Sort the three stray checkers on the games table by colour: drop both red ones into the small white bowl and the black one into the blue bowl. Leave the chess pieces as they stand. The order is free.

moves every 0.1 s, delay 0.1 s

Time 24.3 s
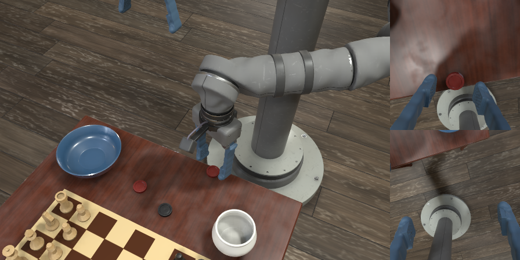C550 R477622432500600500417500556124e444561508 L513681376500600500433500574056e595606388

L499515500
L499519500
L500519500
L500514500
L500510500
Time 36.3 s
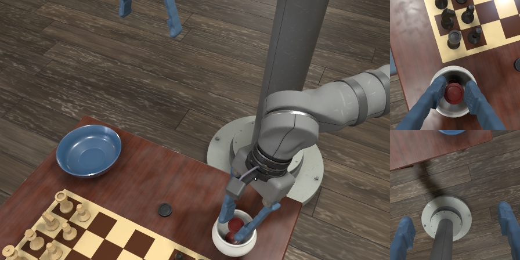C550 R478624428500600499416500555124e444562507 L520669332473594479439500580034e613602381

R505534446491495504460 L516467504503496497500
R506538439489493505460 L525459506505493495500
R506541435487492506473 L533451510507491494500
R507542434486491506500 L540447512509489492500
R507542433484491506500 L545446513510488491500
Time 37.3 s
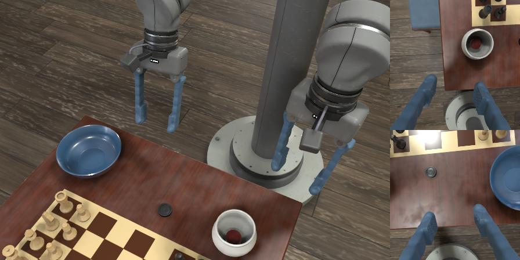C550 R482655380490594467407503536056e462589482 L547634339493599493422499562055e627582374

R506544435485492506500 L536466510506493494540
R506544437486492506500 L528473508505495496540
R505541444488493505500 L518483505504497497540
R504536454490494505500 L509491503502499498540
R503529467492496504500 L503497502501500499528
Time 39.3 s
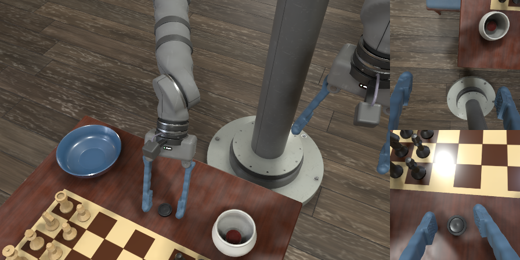C550 R485685348488583446402500522056e494605464 L559622343500600500417500556124e636571374

hold
hold
hold
R500502500500500500490
R500502500500500500490
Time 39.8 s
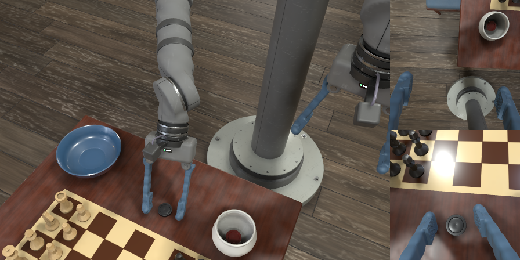C550 R485686348488583446403500522056e496606463 L559622343500600500417500556124e636571374

R500502500500500500490
hold
R500502500500500500460
R500502500500500500490
R499501500500500500469
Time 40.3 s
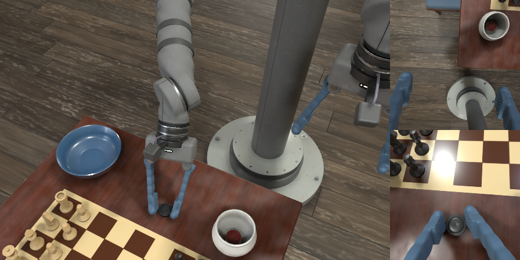C550 R485686348488583446402500522029e496606463 L559622343500600500417500556124e636571374

hold
R499500500
R498493501
R496485503
R489476508501501500500
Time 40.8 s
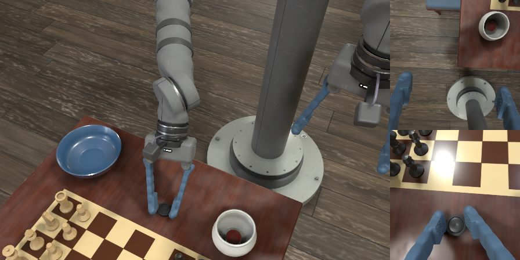C550 R485685349488583446403500522028e496606463 L559622343500600500417500556124e636571374

R480471515502502499500e461489516
R469470524503502499500
R460473531504502498500
R454478537505502498500
R450483539505503498500
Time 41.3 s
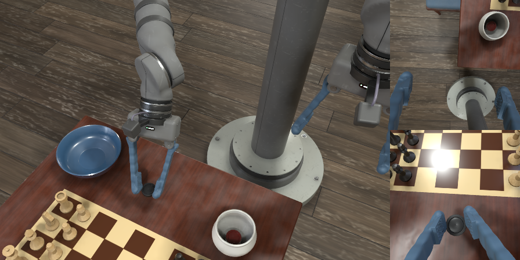C550 R475675356487585448403500525028e481603470 L559622343500600500417500556124e636571374

R448488540505503498500
R447491541505503499500e465492531
R446495541505503499500e468492530
R447497540505503499500e472492529
R453501536504502499500
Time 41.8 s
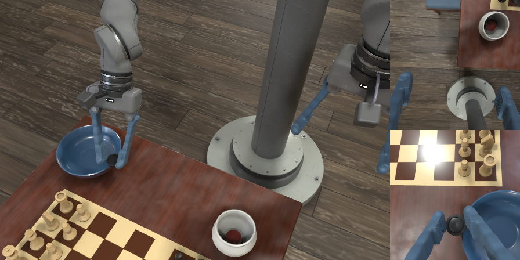C550 R454671372486588454404500529028e466600483 L559622343500600500417500556124e636571374

R460502531503502499500
R471504523502501499500
R479505516
R488504509
R494503505501500500500
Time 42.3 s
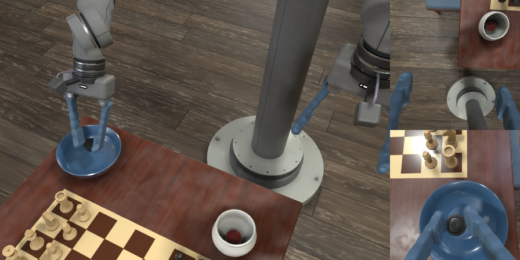C550 R441672382487590458405500530028e459599492 L559622343500600500417500556124e636571374

hold
hold
R500500500
hold
R500501500
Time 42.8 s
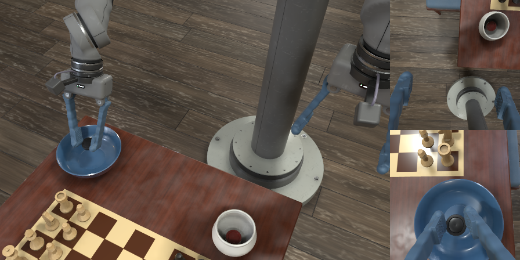C550 R440672383487590458405500530028e458599492 L559622343500600500417500556124e636571374

R499509500
R499519500
R499525500
R499525500
R499519499
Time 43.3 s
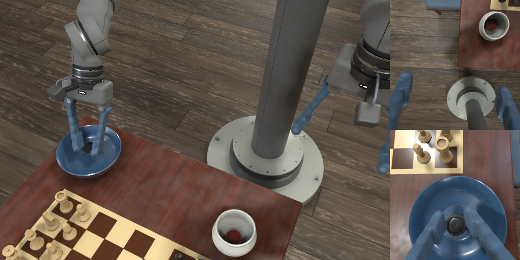C550 R440678383487590459405500530028e460601491 L559622343500600500417500556124e636571374

R500513500500500500518
hold
R500503500
hold
hold
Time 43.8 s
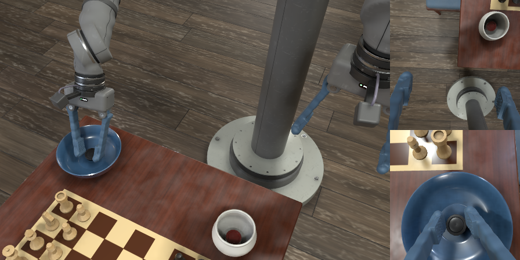C550 R439682383487590458405500530039e462604490 L559622343500600500417500556124e636571374

hold
R500499500
R501490502
R502478504
R505463509
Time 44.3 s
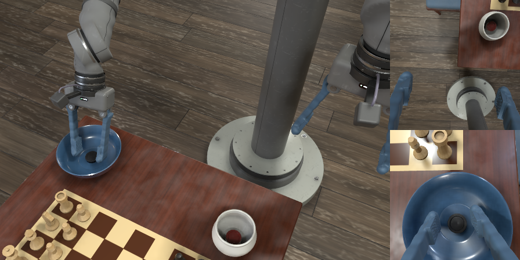C550 R440680383487590458405500530046e461603491 L559622343500600500417500556124e636571374

R508452515e476478523
R512442521500500500500e472473528
R515437526500500500540e472470531
R516440529501500500540
R516446528501500499540
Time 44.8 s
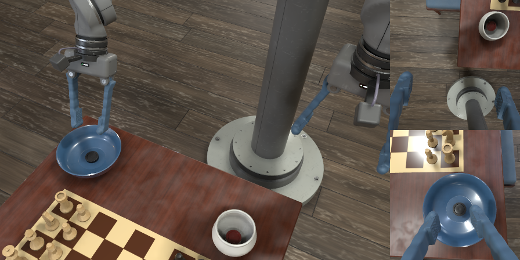C550 R443660390486589458405500531046e453595500 L559622343500600500417500556124e636571374

R514456523501500499540
R511466518501500499540
R507479512501500499540
R503489507501500500538
hold
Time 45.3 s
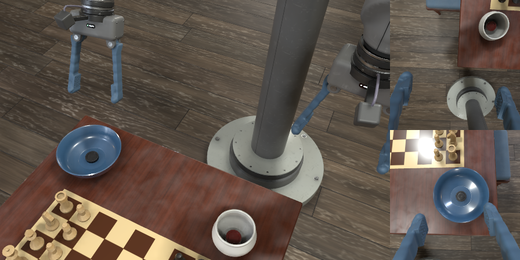C550 R448645398486590458405500531086e446587508 L559622343500600500417500556124e636571374

R501499501
hold
hold
hold
hold
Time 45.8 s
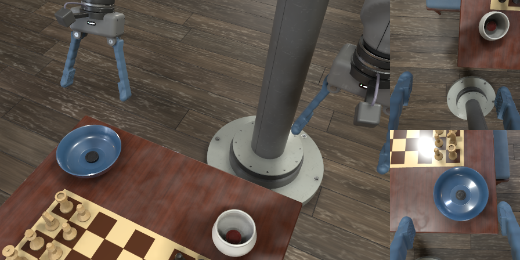C550 R448645398486590459405500531124e446587508 L559622343500600500417500556124e636571374

hold
hold
hold
hold
hold
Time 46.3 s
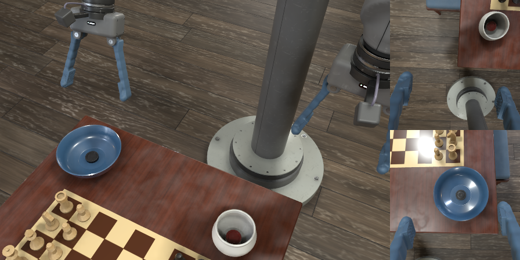C550 R448645398486590459405500531124e446587508 L559622343500600500417500556124e636571374

hold
hold
hold
hold
hold
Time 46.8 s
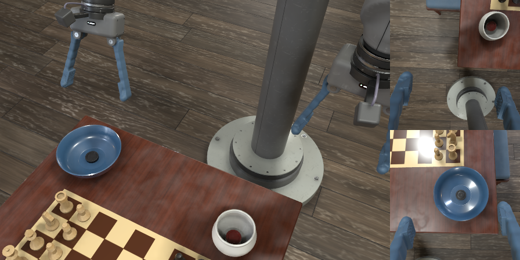C550 R448645398486590459405500531124e446587508 L559622343500600500417500556124e636571374

hold
hold
hold
hold
hold
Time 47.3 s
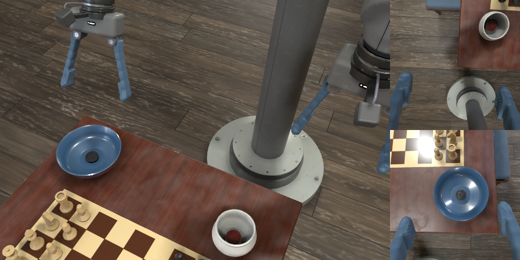C550 R448645398486590459405500531124e446587508 L559622343500600500417500556124e636571374

done
